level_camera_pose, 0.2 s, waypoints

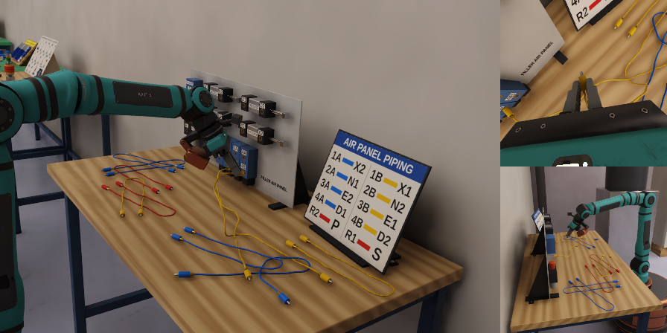R -15 473 1350, 55 84 -1, -1 -1 -100, 13. Base. Camera 617, 2 32 95, 100 -5 0
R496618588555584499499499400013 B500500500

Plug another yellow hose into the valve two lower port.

R490617601554584507513500401000
